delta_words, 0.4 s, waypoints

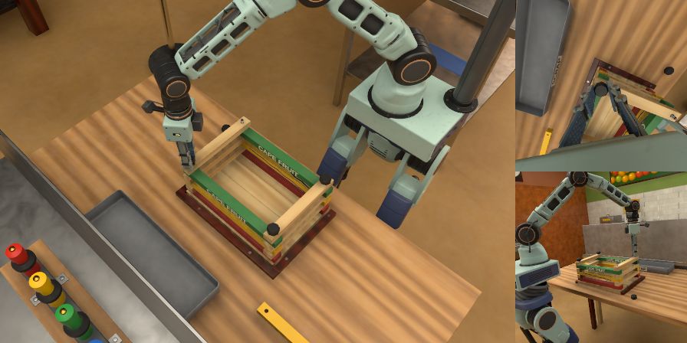R -189 975 741, 0 100 0, 8 0 100, 28. Base. Camera 1154, -1 81 58, 100 1 0

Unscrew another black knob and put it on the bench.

R right 1 up 1 away 2 ccw 51 close 28 B500500500
